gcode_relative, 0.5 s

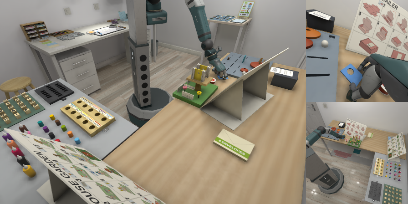R 284 -655 800, 29 -3 -96, -8 -100 0, 29, tips 17 17 110, 16 77 111, 6 45 65. Base. Camera -473 -1398 1357, 26 74 -62, 94 -35 -2

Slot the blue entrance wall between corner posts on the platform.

G91 G1 X-11.9 Y-7.6 Z-0.8 A0.8 B12.8 C15.4 S27.3
M100 (thumb) 0.2 1.3 -0.7
